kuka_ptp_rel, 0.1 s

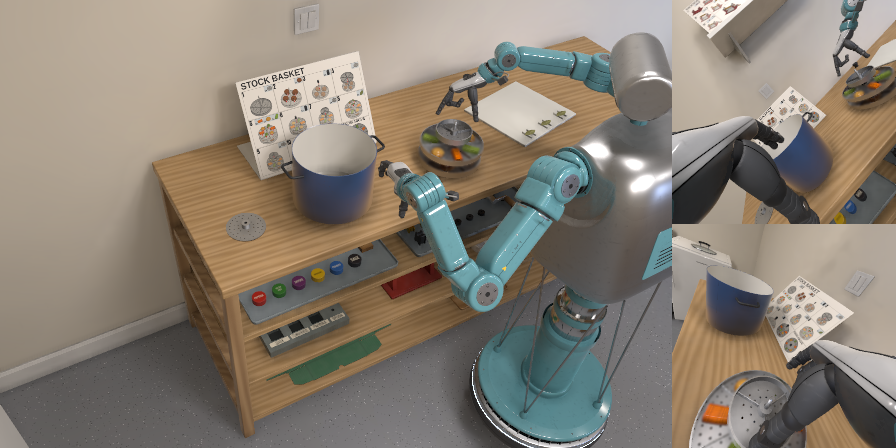R joints 94 6 -83 63 91 -54 14, 572 97 1015, -19 21 -96, 70 71 1, 71, tips 15 -12 123, 15 105 124, 6 44 74. L joints -13 44 81 122 90 -97 -18, 292 520 1092, 34 -6 -94, -92 16 -34, 96, tips 15 12 123, 21 -106 124, 4 -106 125. Torso joints 297. Base. Camera -630 1244 2128, 61 -37 -70, -49 -87 3

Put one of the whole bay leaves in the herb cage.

R: PTP_REL {A1 1.16, A2 2.56, A3 -1.23, A4 3.43, A5 -0.34, A6 0.59, A7 2.76}
R: GRIP(61.4)
R: SET_thumb({thumb_x -0.1, thumb_y 4.7, thumb_z 0.5})
R: SET_index({index_x 0.0, index_y -7.6, index_z 0.5})
L: PTP_REL {A1 -0.04, A2 -0.16, A3 -0.06, A4 0.16, A5 -0.07, A6 0.05, A7 -0.03}
SET_torso({t1 1.0})
